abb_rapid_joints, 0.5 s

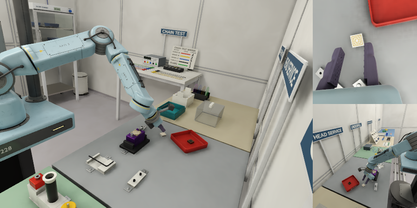R joints -75 69 -50 103 -39 -57 -94, 497 446 51, 31 53 -79, 86 -51 0, 35. Torso joints 577. Camera 824 -240 498, -44 81 -39, 85 51 10
MoveAbsJ [-75.2,68.9,-49.8,103.3,-39.4,-57.3,-93.9], vmax, fine, tool0;
g_MoveTo 34.7;
Set_torso [576.6];

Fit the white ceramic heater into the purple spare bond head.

MoveAbsJ [-75.1,70.1,-49.1,102.0,-38.9,-56.7,-93.8], vmax, fine, tool0;
g_MoveTo 31.7;
